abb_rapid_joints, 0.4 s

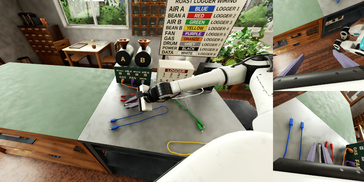R joints 98 66 -120 123 -134 29 5, 508 -182 868, 58 42 -69, 81 -35 47, 20. L joints 94 97 -69 121 -70 98 -22, 327 392 1021, 17 -20 -97, -77 -64 0, 128. Torso joints 324. Base. Head -29 40. Camera 144 -41 1303, 67 -37 -64, -49 -87 0
T_ROB_R: MoveAbsJ [97.9,65.7,-120.3,122.6,-133.8,29.2,5.4], vmax, fine, tool0;
T_ROB_R: g_MoveTo 19.9;
T_ROB_L: MoveAbsJ [94.2,97.3,-68.6,121.5,-70.4,98.0,-22.0], vmax, fine, tool0;
T_ROB_L: g_MoveTo 128.0;
Set_torso [324.4];
Set_base [0.0,0.0,0.0];
Set_head [-29.0,40.1];

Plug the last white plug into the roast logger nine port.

T_ROB_R: MoveAbsJ [104.2,64.8,-121.7,118.5,-106.0,29.9,-12.2], vmax, fine, tool0;
T_ROB_R: g_MoveTo 30.9;
T_ROB_L: MoveAbsJ [94.4,97.2,-68.7,121.4,-70.3,98.2,-21.9], vmax, fine, tool0;
